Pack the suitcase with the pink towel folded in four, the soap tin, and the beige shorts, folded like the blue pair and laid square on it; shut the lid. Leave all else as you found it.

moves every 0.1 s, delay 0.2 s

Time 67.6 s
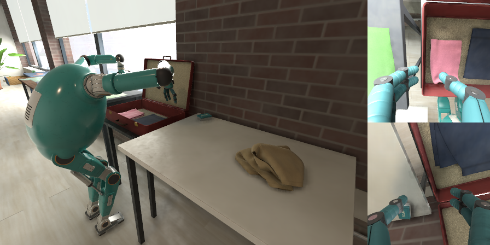C522 R484581551521597510447503585083t500449646i512549647m488550647e475531472 L368576636501600500573500431039t500528646i512473647m488473647e293522640

R541508491502503498500 L480498501
R541510492502503498500 L480498500
R541511492502503497500 L480498500
R541512493502503497500 L480498500
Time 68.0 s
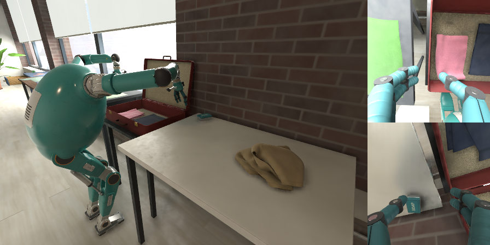C522 R502584547524596512451502587083t500449646i512549647m488550647e474531468 L359575636501600500573500431039t500528646i512473647m488473647e284521637

R541513494502503497500 L481498499
R541514494502503497500 L482498498
R542514495502503497500 L483499497
R539513496502502497500 L484499497
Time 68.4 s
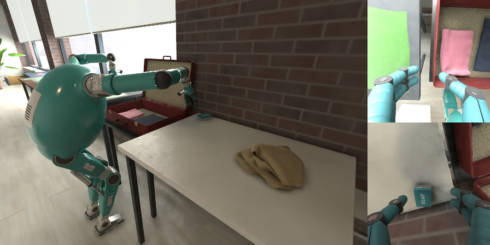C522 R520589545528595513455501589083t500449646i512549647m488550647e475535468 L351575636501600500573500432039t500528646i512473647m488473647e276520633

R524508498501501498500 L490499498
hold
hold
hold
